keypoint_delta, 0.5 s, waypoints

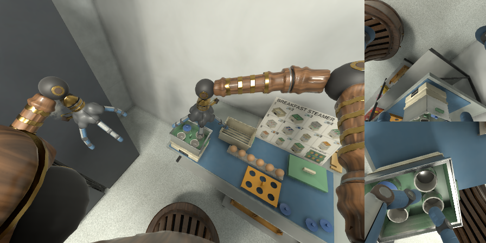R 100 650 450, 2 100 1, -5 1 -100, 24, tips 0 -22 178, 146 0 158, 0 22 179, -146 0 158. L -377 594 404, 27 96 3, -76 20 62, 195, tips 0 110 179, 110 0 179, 0 -110 179, -110 0 179. Base. Camera 1689, 0 79 61, 100 0 0

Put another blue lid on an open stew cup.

R596498423522500480473499509t500500500i500500500m500500500r500500500 L500500500499500501499500501 B500500500
